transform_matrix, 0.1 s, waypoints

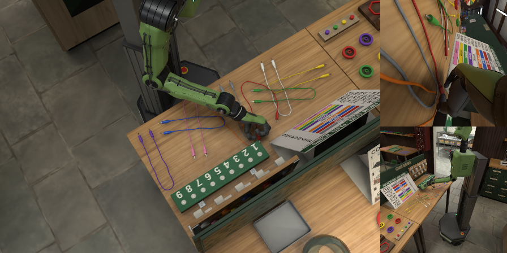R 490 -269 830, 46 -57 -68, 78 63 1, 9, tips 17 30 107, 18 64 108, 7 43 74, -10 40 66. Base. Camera 550 -885 2512, -19 31 -93, 92 38 -6
matrix: -0.424 0.779 0.462 0.490 0.534 0.627 -0.567 -0.269 -0.732 0.006 -0.681 0.830; gripper: 0.009; thumb: 0.017 0.030 0.107; index: 0.018 0.064 0.108; middle: 0.007 0.043 0.074; ring: -0.010 0.040 0.066
base: 0.000 0.000 0.000

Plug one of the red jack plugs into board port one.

matrix: -0.426 0.778 0.462 0.490 0.534 0.628 -0.566 -0.270 -0.730 0.006 -0.683 0.824; index: 0.017 0.064 0.107
base: 0.000 0.000 -0.001
